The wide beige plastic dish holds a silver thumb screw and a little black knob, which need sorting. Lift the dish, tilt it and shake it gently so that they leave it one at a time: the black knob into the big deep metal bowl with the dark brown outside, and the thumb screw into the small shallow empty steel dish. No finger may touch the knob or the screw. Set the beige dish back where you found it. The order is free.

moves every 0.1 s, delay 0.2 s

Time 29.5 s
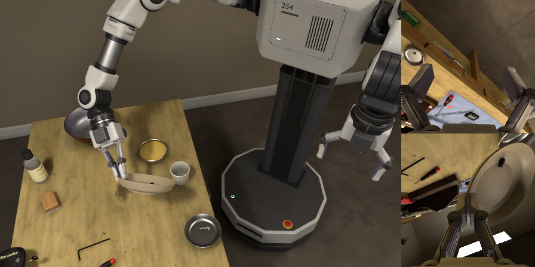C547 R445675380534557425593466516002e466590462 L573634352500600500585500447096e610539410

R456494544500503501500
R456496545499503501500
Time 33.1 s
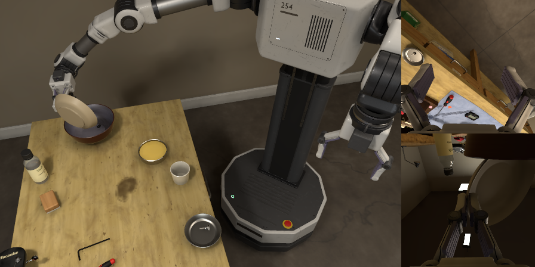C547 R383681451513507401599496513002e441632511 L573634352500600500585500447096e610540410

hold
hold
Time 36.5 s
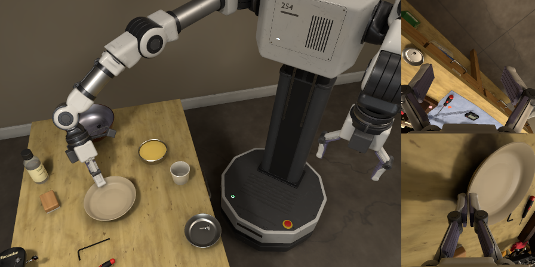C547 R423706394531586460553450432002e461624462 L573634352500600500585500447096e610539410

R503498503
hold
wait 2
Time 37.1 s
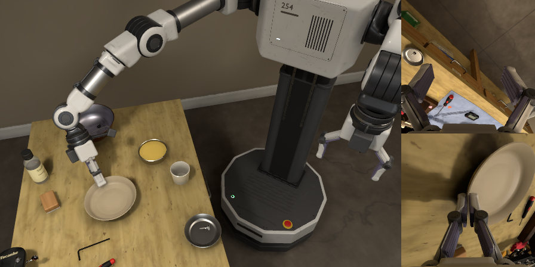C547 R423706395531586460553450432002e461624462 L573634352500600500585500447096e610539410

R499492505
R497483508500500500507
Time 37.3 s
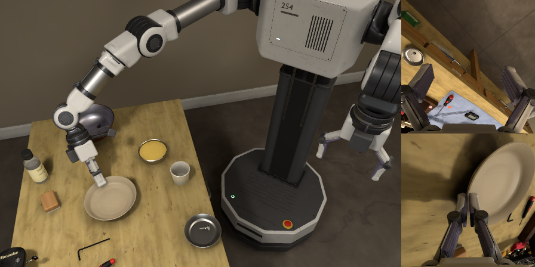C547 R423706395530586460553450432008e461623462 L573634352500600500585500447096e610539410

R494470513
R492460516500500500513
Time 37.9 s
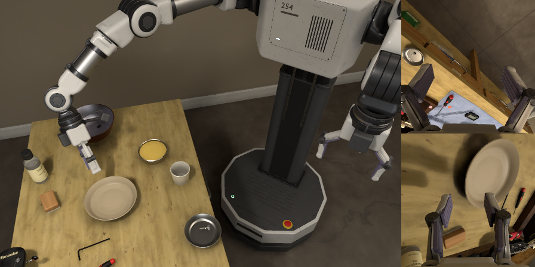C547 R419691400530586459553450432048e458608467 L573634352500600500585500447096e610539410

R501481503
R501492502500500500500
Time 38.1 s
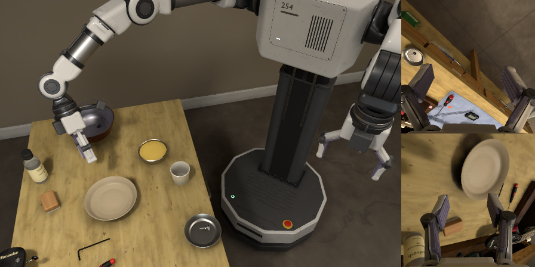C547 R417683402529587460553450431057e457601469 L573634352500600500585500447096e610539410

hold
hold
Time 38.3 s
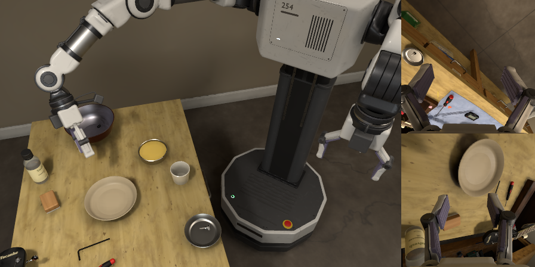C547 R417678402530587460553450431057e457598470 L573634352500600500585500447096e610540410

hold
hold
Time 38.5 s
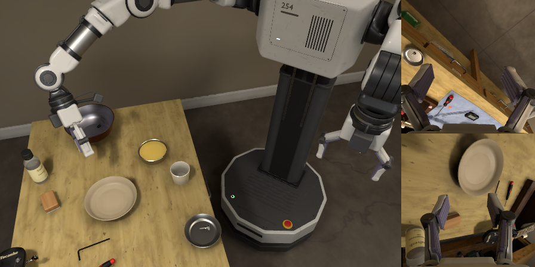C547 R417678402530587460553450431057e457598470 L573634352500600500585500447096e610540410

hold
R502498500
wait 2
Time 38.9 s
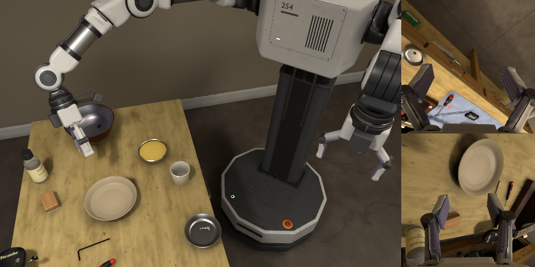C547 R417678402530587460553450431057e457598470 L573634352500600500585500447096e610539410

hold
hold
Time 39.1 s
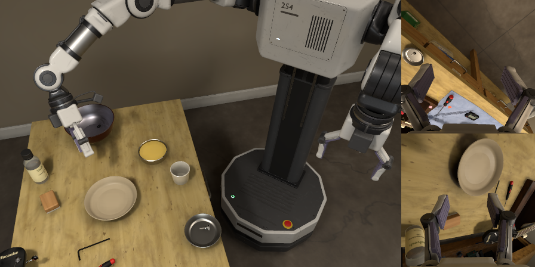C547 R417678402530587460553450431057e457598470 L573634352500600500585500447096e610539410

hold
hold
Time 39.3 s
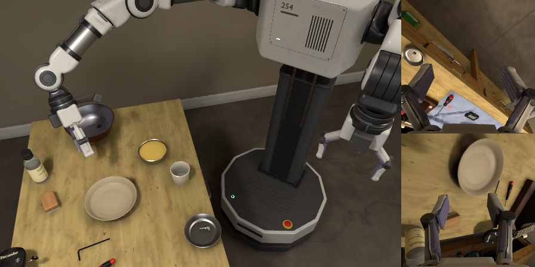C547 R417678402530587460553450431057e457598470 L573634352500600500585500447096e610539410

hold
hold
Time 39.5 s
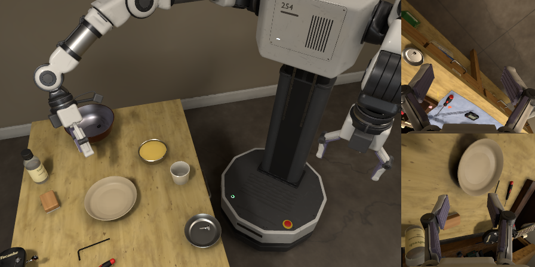C547 R417678402530587460553450431057e457598470 L573634352500600500585500447096e610539410

hold
hold
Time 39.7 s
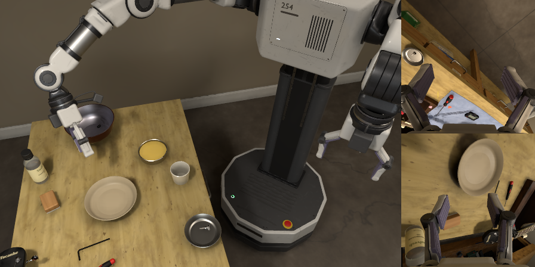C547 R417678402530587460553450431057e457598470 L573634352500600500585500447096e610539410

done
